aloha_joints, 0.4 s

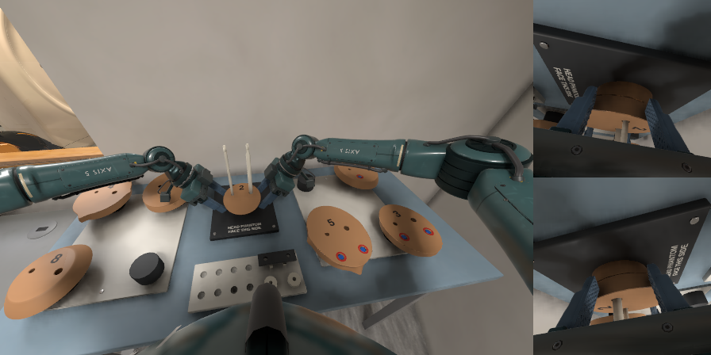R joints 89 24 -102 80 -61 52 -53, 507 15 48, -6 57 -82, -99 -12 -1, 60. L joints 85 52 -99 97 -67 49 -49, 493 138 47, 9 -60 -79, 99 13 2, 60. Torso joints 329. Base. Head 0 40. Camera 114 0 458, 76 0 -64, 0 -100 0
[1.486, 0.908, -1.720, 1.702, -1.174, 0.860, -0.863, 0.55, 1.548, 0.414, -1.786, 1.399, -1.070, 0.911, -0.929, 0.55, 0.329, 0.000, 0.000, 0.000, 0.001, 0.701]

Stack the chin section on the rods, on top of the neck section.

[1.535, 0.955, -1.695, 1.731, -1.159, 0.929, -0.849, 0.61, 1.593, 0.460, -1.765, 1.435, -1.054, 0.959, -0.927, 0.61, 0.329, 0.000, 0.000, 0.000, 0.001, 0.700]
